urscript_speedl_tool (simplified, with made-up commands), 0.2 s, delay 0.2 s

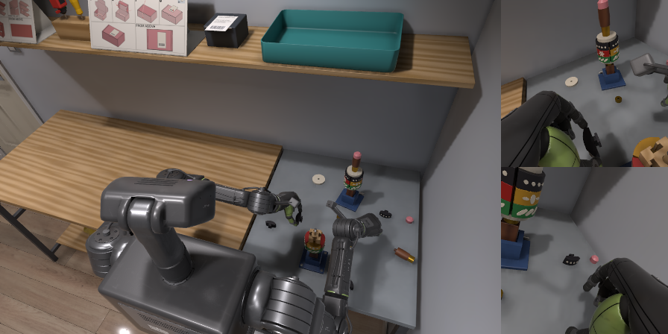R 300 1058 660, 8 97 23, 89 -17 42, 35, tips 15 12 124, 15 82 125, 6 44 74, -10 40 66, -21 39 60. L 61 959 671, 35 93 -14, -37 0 -93, 28, tips 15 -15 124, 15 -74 126, 6 -43 73, -10 -40 65, -21 -39 58. Base. Camera 1889, -8 72 69, 99 11 0

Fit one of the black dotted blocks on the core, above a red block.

right: speedl(in_tool([-0.002, 0.001, 0.000, 0.00, 0.00, 0.00]), a=5)
right: rq_move(161)
right: set_thumb([0.000, 0.000, 0.000])
right: set_index([0.000, 0.000, 0.000])
right: set_middle([0.000, 0.000, 0.000])
right: set_ring([0.000, 0.000, 0.000])
right: set_little([0.000, 0.000, 0.000])
left: speedl(in_tool([0.088, 0.101, -0.019, 0.05, 0.00, -0.18]), a=5)
left: rq_move(187)
left: set_thumb([0.000, 0.000, 0.000])
left: set_index([0.000, 0.000, 0.000])
left: set_middle([0.000, 0.000, 0.000])
left: set_ring([0.000, 0.000, 0.000])
left: set_little([0.000, 0.000, 0.000])
set_base([0.000, 0.000, 0.00])
